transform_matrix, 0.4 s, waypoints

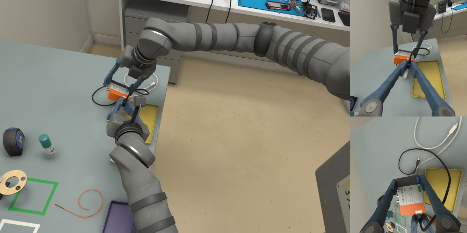R 637 -397 906, 48 -4 -87, -86 -20 -47, 64. L 588 -307 924, 38 -85 -36, -87 -20 -46, 9. Camera 400 174 1500, 4 -64 -77, -97 -20 11
right matrix: 0.154 -0.862 0.483 0.637 -0.979 -0.198 -0.041 -0.397 0.131 -0.467 -0.875 0.906; gripper: 0.064
left matrix: -0.318 -0.868 0.382 0.588 -0.483 -0.199 -0.853 -0.307 0.816 -0.455 -0.356 0.924; gripper: 0.009

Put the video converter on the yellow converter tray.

right matrix: 0.153 -0.860 0.486 0.637 -0.979 -0.200 -0.046 -0.398 0.136 -0.469 -0.873 0.906; gripper: 0.052
left matrix: -0.318 -0.868 0.382 0.588 -0.482 -0.199 -0.853 -0.306 0.817 -0.455 -0.355 0.925; gripper: 0.024
